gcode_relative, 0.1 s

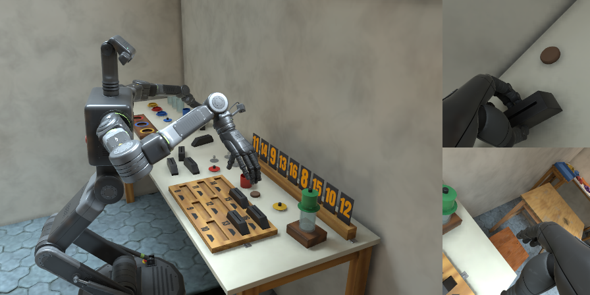R 425 -503 291, 1 0 -100, 57 -82 0, 96, tips 15 -12 123, 21 106 124, 4 106 125, -13 107 122, -28 104 102. L 463 701 33, 0 0 -100, -100 -6 0, 27, tips 15 -25 124, 24 -67 126, 6 -68 125, -10 -40 63, -21 -39 56. Base. Camera 150 -1570 850, 17 90 -40, 98 -19 -1

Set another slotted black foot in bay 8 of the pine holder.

T1 G91 G1 X0.4 Y0.3 Z0.0
T2 G91 G1 X-0.4 Y-4.1 Z14.5 A-0.1 B0.1 C-0.5 S12.5
T2 M100 (ring) 0.1 0.5 -1.5
